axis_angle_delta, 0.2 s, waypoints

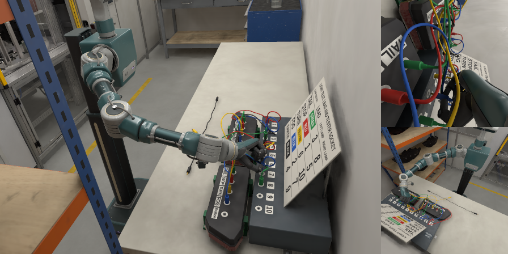R 754 -382 122, 78 -8 -62, 16 98 7, 1, tips 17 36 106, 18 57 108, 6 45 62, -11 44 55, -22 42 50. Base. Camera 780 -1138 788, -28 79 -55, 96 27 -10

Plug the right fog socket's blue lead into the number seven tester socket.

position: 0.4 0.0 0.0; rotation: -0.74 -0.05 -0.67 0.1; gripper: 0.0; thumb: 0.1 0.8 -0.5; index: 0.1 -0.8 -0.5; middle: 0.0 0.0 0.1; ring: 0.0 0.0 0.0; little: 0.0 0.0 0.0
base: 0.0 0.0 0.0
